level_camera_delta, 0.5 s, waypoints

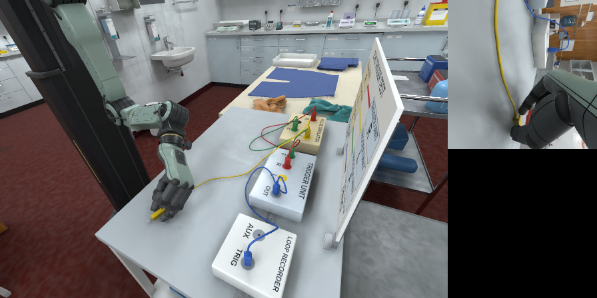R -196 416 321, -55 64 -54, 70 0 -71, 11, tips 19 35 149, 20 78 150, 8 53 90, -14 49 80. Base. Camera 433, -5 59 80, 100 8 0

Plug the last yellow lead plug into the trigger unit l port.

R499502500500500500493t500505500i501495500m500500500r500500500
